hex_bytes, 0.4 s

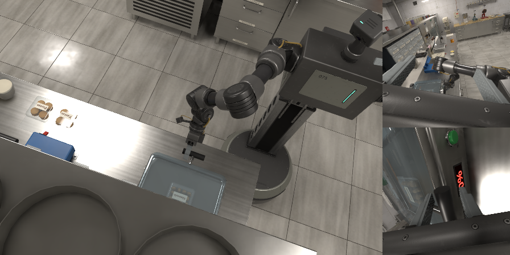R 147 1297 557, -22 76 -61, 24 65 72, 48. L 659 678 592, -97 12 22, 25 44 87, 110. Camera 1453, 11 88 47, 99 -13 0

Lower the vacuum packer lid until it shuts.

A2273A6B080080080090A800800800800800800000
